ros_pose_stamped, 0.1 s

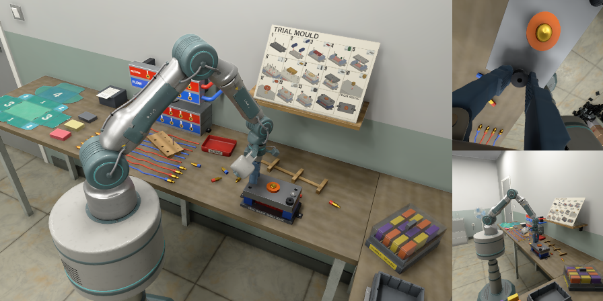R 516 -213 119, -7 -3 -100, -90 -43 8, 28. Camera -377 -811 1059, 62 51 -60, 65 -76 2
pose: {position: {x: 0.5157, y: -0.2134, z: 0.1188}, orientation: {x: 0.846, y: -0.532, z: -0.024, w: 0.032}}
gripper: {position: 0.0285}

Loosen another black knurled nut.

pose: {position: {x: 0.5191, y: -0.2170, z: 0.1194}, orientation: {x: 0.932, y: -0.361, z: -0.015, w: 0.041}}
gripper: {position: 0.0177}
